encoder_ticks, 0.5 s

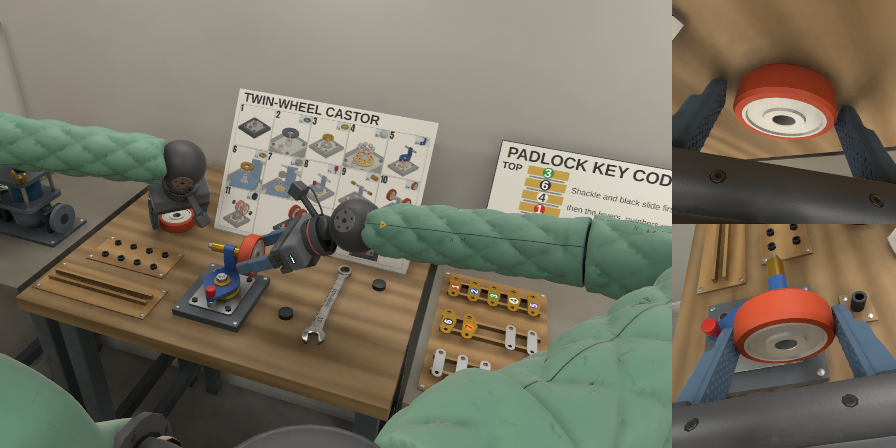R joints 89 56 -107 118 -61 20 -44, 700 -82 86, 18 84 -50, 98 -21 -1, 74. L joints 91 31 -106 96 58 -80 104, 888 124 17, 42 27 -87, -53 85 0, 87. Torso joints 647. Base. Camera -45 -251 665, 83 3 -56, 8 -100 6
3066,2683,833,3391,1359,2276,1550,74,3078,2400,844,3137,2712,1138,3229,87,647,0,0,2048

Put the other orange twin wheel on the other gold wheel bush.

3066,2682,833,3390,1359,2276,1550,66,3076,2402,846,3139,2710,1141,3231,69,647,0,0,2048
